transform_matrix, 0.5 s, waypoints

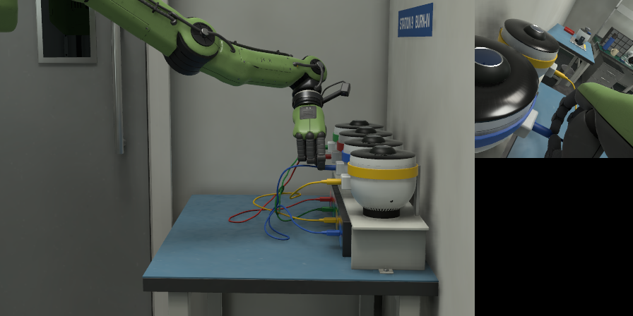R 385 -600 139, 0 -8 -100, -95 -31 2, 0, tips 17 38 106, 21 54 108, 7 44 66, -10 42 59. Base. Camera -1046 -1112 406, 89 43 -16, 44 -90 -1
matrix: 0.306 -0.952 0.005 0.385 -0.949 -0.305 -0.080 -0.600 0.078 0.020 -0.997 0.139; gripper: 0.000; thumb: 0.017 0.038 0.106; index: 0.021 0.054 0.108; middle: 0.007 0.044 0.066; ring: -0.010 0.042 0.059
base: 0.000 0.000 0.000

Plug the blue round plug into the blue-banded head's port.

matrix: 0.308 -0.951 0.007 0.386 -0.948 -0.308 -0.082 -0.601 0.080 0.019 -0.997 0.139; gripper: 0.007; thumb: 0.017 0.031 0.106; index: 0.017 0.063 0.107; middle: 0.006 0.044 0.074; ring: -0.010 0.040 0.066
